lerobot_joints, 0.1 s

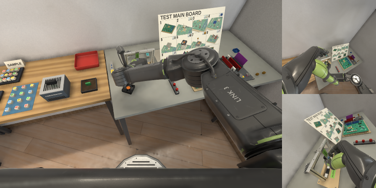R joints 82 -6 -117 68 -152 91 10, 632 23 120, 84 20 -50, 24 -97 1, 2, tips 15 35 124, 16 59 125, 7 45 63, -10 42 56, -22 42 51. L joints 117 48 -52 89 105 -92 80, 426 154 616, -3 -76 -64, -99 -6 12, 96, tips 15 12 123, 21 -106 124, 4 -106 125, -13 -107 122, -28 -104 102. Torso joints 451. Base. Head 0 56. Camera 95 2 588, 56 0 -83, 0 -100 0
{"right_j1.pos": 81.9, "right_j2.pos": -6.2, "right_j3.pos": -116.6, "right_j4.pos": 68.2, "right_j5.pos": -151.8, "right_j6.pos": 90.7, "right_j7.pos": 10.3, "right_grip.pos": 2, "right_thumb_x.pos": 15.5, "right_thumb_y.pos": 34.9, "right_thumb_z.pos": 124.3, "right_index_x.pos": 15.7, "right_index_y.pos": 59.5, "right_index_z.pos": 125.0, "right_middle_x.pos": 6.6, "right_middle_y.pos": 44.9, "right_middle_z.pos": 62.9, "right_ring_x.pos": -9.9, "right_ring_y.pos": 42.3, "right_ring_z.pos": 55.9, "right_little_x.pos": -21.9, "right_little_y.pos": 41.9, "right_little_z.pos": 50.6, "left_j1.pos": 116.6, "left_j2.pos": 47.7, "left_j3.pos": -52.3, "left_j4.pos": 89.5, "left_j5.pos": 104.9, "left_j6.pos": -91.5, "left_j7.pos": 79.6, "left_grip.pos": 100, "left_thumb_x.pos": 15.0, "left_thumb_y.pos": 12.0, "left_thumb_z.pos": 123.1, "left_index_x.pos": 21.1, "left_index_y.pos": -105.6, "left_index_z.pos": 124.2, "left_middle_x.pos": 4.0, "left_middle_y.pos": -106.2, "left_middle_z.pos": 125.3, "left_ring_x.pos": -12.6, "left_ring_y.pos": -106.9, "left_ring_z.pos": 121.5, "left_little_x.pos": -28.1, "left_little_y.pos": -104.4, "left_little_z.pos": 102.2, "t1.pos": 451.3, "forward.pos": 0.0, "left.pos": 0.0, "turn_left.pos": 0.0, "pan.pos": 0.0, "tilt.pos": 56.1}

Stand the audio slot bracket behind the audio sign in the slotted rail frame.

{"right_j1.pos": 76.5, "right_j2.pos": -9.8, "right_j3.pos": -112.7, "right_j4.pos": 57.9, "right_j5.pos": -156.8, "right_j6.pos": 86.9, "right_j7.pos": 6.1, "right_grip.pos": 0, "right_thumb_x.pos": 16.4, "right_thumb_y.pos": 48.7, "right_thumb_z.pos": 119.1, "right_index_x.pos": 17.9, "right_index_y.pos": 45.8, "right_index_z.pos": 120.2, "right_middle_x.pos": 6.6, "right_middle_y.pos": 44.9, "right_middle_z.pos": 62.7, "right_ring_x.pos": -10.0, "right_ring_y.pos": 42.2, "right_ring_z.pos": 56.1, "right_little_x.pos": -21.2, "right_little_y.pos": 41.1, "right_little_z.pos": 51.3, "left_j1.pos": 116.5, "left_j2.pos": 47.7, "left_j3.pos": -52.3, "left_j4.pos": 89.6, "left_j5.pos": 104.8, "left_j6.pos": -91.5, "left_j7.pos": 79.7, "left_grip.pos": 100, "left_thumb_x.pos": 15.0, "left_thumb_y.pos": 11.9, "left_thumb_z.pos": 123.1, "left_index_x.pos": 21.1, "left_index_y.pos": -105.6, "left_index_z.pos": 124.2, "left_middle_x.pos": 4.0, "left_middle_y.pos": -106.2, "left_middle_z.pos": 125.3, "left_ring_x.pos": -12.6, "left_ring_y.pos": -106.9, "left_ring_z.pos": 121.5, "left_little_x.pos": -28.2, "left_little_y.pos": -104.4, "left_little_z.pos": 102.2, "t1.pos": 451.5, "forward.pos": 0.0, "left.pos": 0.0, "turn_left.pos": 0.0, "pan.pos": 0.0, "tilt.pos": 56.1}
